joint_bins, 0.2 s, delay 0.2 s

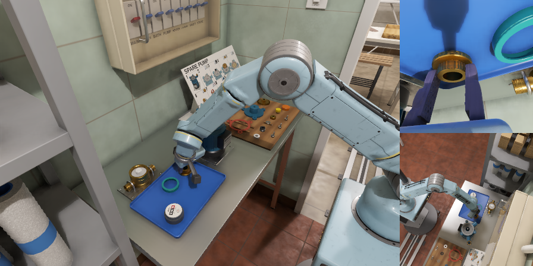R joints -25 50 -8 92 -15 26 34, 652 175 29, 30 -6 -95, 23 97 1, 34. Torso joints 500. Camera 225 606 625, 50 -64 -59, -80 -60 -3

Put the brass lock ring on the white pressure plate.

135 119 138 125 122 139 108 0 128
